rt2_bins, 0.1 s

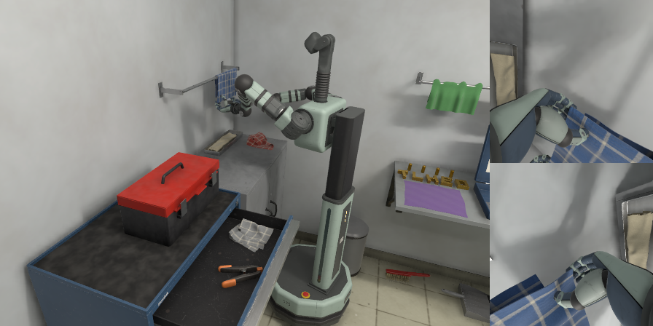R 703 -137 1207, 59 57 57, 59 18 -79, 35, tips 12 15 104, 17 63 105, 3 62 106, -11 64 102. L 639 80 1224, 80 -25 54, -59 -18 79, 35, tips 13 -15 104, 17 -63 105, 4 -64 105, -10 -64 102. Base. Camera -606 1492 1734, 54 -72 -44, -80 -60 2

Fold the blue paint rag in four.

0 128 128 128 128 128 128 170 128 128 128 128 126 128 128 126 128 128 127 128 128 128 128 128 128 128 164 128 128 128 128 129 128 128 129 128 128 129 128 128 128 128
